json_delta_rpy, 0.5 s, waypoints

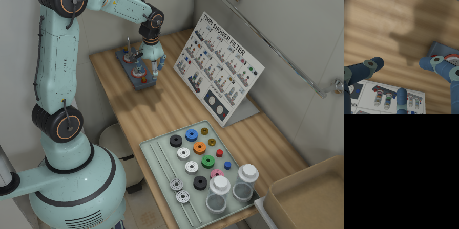R 200 -368 1029, 1 0 -100, 100 -7 1, 60, tips 0 -38 146, 33 19 146, -33 19 146. Base. Camera -811 -107 1950, 63 -22 -75, -32 -95 1

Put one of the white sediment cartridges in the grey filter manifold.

{"arm": {"position": {"x": -183.9, "y": -16.7, "z": -67.0}, "rotation": {"roll": -0.3, "pitch": 0.6, "yaw": 25.6}, "thumb": {"thumb_x": 0.0, "thumb_y": -0.1, "thumb_z": 0.0}, "index": {"index_x": 0.2, "index_y": 0.0, "index_z": 0.0}, "middle": {"middle_x": -0.1, "middle_y": 0.2, "middle_z": 0.0}}, "base": {"forward": -0.1, "left": 0.0, "turn_left": 0.0}}
